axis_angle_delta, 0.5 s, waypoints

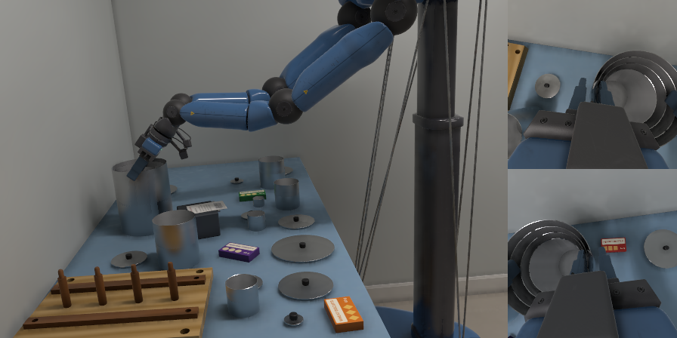R 821 -76 201, 65 -2 -76, 3 -100 5, 25. L 818 93 200, 65 4 -76, -1 -100 -6, 24. Base. Camera 480 1507 574, -1 -96 -27, -100 3 -8

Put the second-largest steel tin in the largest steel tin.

right position: -0.1 0.2 -0.1; rotation: 0.86 0.14 -0.50 2.5; gripper: 2.3
left position: 0.0 -0.3 -0.1; rotation: -0.87 0.06 0.49 2.5; gripper: 2.0
base: 0.0 0.0 0.0
